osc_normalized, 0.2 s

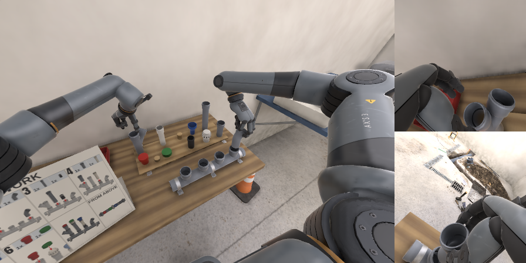R 500 -374 212, -1 0 -100, -99 -15 1, 39, tips 17 19 124, 26 75 125, 6 74 124, -14 43 56. L 715 112 193, 0 1 -100, -70 -72 0, 64, tips 17 -6 123, 27 -87 125, 6 -87 125, -13 -40 67. Base. Head -19 41. Camera 130 -28 614, 71 -25 -66, -33 -94 0

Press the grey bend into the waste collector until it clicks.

[-0.005, -0.003, -0.022, 0.021, -0.021, -0.011, 0.48, 0.000, 0.000, 0.000, 0.000, 0.000, 0.000, 0.000, 0.000, 0.000, 0.000, 0.000, 0.000, 0.000, 0.000, 0.000, 0.000, 0.000, 0.000, -0.34, 0.000, 0.000, 0.000, 0.000, 0.000, 0.000, 0.000, 0.000, 0.000, 0.000, 0.000, 0.000, 0.000, 0.000, 0.000, 0.000, 0.000]
